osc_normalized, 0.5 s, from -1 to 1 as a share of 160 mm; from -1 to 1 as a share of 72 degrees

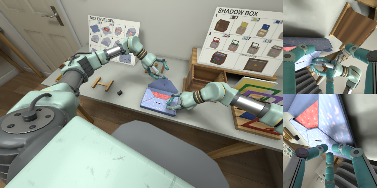R 441 48 43, -19 65 -74, -74 -59 -33, 11, tips 0 -14 146, 12 6 146, -12 6 147. L 574 160 125, 10 -78 -62, 90 -20 39, 73, tips 0 45 147, 36 -24 147, -39 -22 147. Base. Head 29 53. Camera 90 36 582, 52 29 -80, 48 -88 0

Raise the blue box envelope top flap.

[-0.003, 0.001, 0.004, 0.000, 0.000, 0.000, 0.69, 0.000, 0.000, 0.000, 0.000, 0.000, 0.000, 0.000, 0.000, 0.000, 0.182, 0.052, -0.138, 0.084, 0.006, -0.036, -0.04, 0.000, 0.000, 0.000, 0.026, 0.004, 0.001, 0.000, 0.000, 0.000, 0.000, 0.000, 0.000, 0.000, 0.000]
